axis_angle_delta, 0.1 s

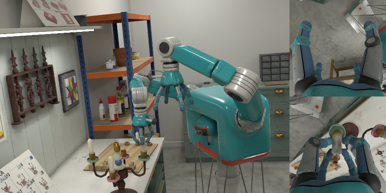R 439 10 279, 3 -1 -100, 92 -39 3, 27, tips 0 -20 123, 21 0 123, 0 20 123, -21 0 123. L 384 274 490, 0 0 -100, 0 -100 0, 126, tips 0 73 123, 73 0 123, 0 -73 123, -73 0 123. Base. Camera 849 1381 774, -30 -93 -20, -94 32 -9

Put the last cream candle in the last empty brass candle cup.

right position: 0.0 0.0 0.7; gripper: 2.9; thumb: 0.0 -0.2 0.0; index: 0.2 0.0 0.0; middle: 0.0 0.2 0.0; ring: -0.2 0.0 0.0
left position: 0.0 0.0 0.0
